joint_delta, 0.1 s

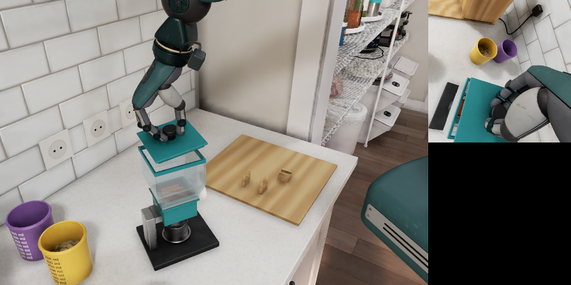R joints -53 26 97 40 -18, 383 431 281, -3 -35 -94, 35 88 -33, 18, tips 15 31 123, 21 64 125, 4 66 125. Torso joints 809. Base. Camera -183 580 613, 79 -33 -52, -38 -92 0

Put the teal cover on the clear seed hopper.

R499499508489506485t500503499i500498499m501497500 B500500500
